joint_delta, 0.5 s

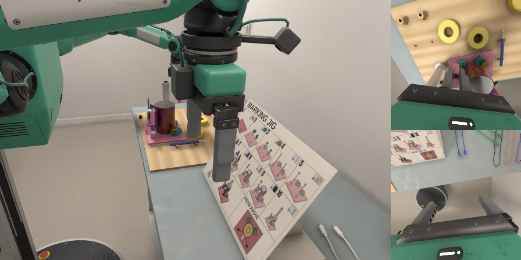R joints 11 112 2 105 115 -97 14, 424 -549 384, 0 0 -100, 0 -100 0, 110. L joints 103 52 -108 104 94 -80 28, 581 289 168, 2 1 -100, -39 -92 -1, 17. Torso joints 650. Base. Camera 313 -871 579, 26 86 -44, 96 -27 2

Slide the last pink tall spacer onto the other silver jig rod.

R497501501499500501500500 L564604517684524441444492 B500500500
